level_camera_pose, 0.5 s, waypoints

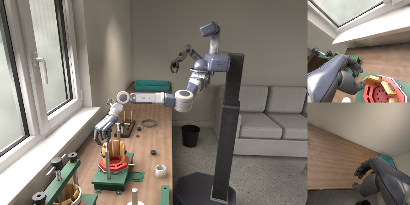R 196 331 1926, 0 100 0, -87 0 50, 16, tips 15 31 124, 23 63 126, 6 62 126, -10 40 66, -22 39 59. L -245 513 935, 0 100 -3, 78 1 62, 22, tips 15 -29 124, 24 -65 125, 6 -65 126, -10 -39 63, -21 -39 58. Base. Camera 735, 0 31 95, 100 -1 0
R549583731500600500413500550016t500500500i500500500m500500500r500500500l500500500 L439628484500600497578501562022t500500500i500500500m500500500r500500500l500500500 B500500500

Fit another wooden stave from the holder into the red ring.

R549583732500600500413500550016i500499499l501500500 L436625530501600498584500555022t500501500r500499503
